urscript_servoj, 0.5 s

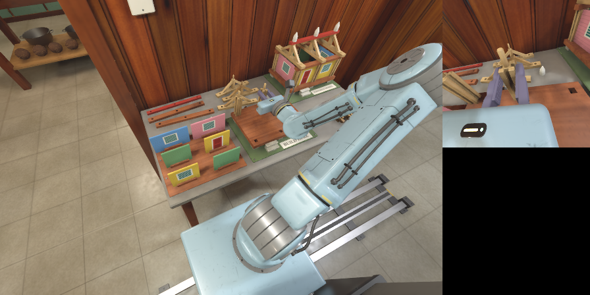R joints 81 50 42 133 110 75 -37, 499 -269 111, 100 0 1, 0 -100 0, 21. Torso joints 422. Base. Camera 6 154 611, 53 -24 -81, -42 -91 0
servoj([1.4097, 0.8748, 0.7281, 2.3279, 1.9224, 1.3104, -0.6504])
rq_move(180)
set_torso([0.422])
set_base([0.000, 0.000, 0.0000])

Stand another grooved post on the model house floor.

servoj([1.4113, 0.8736, 0.7252, 2.3255, 1.9244, 1.3123, -0.6495])
rq_move(127)
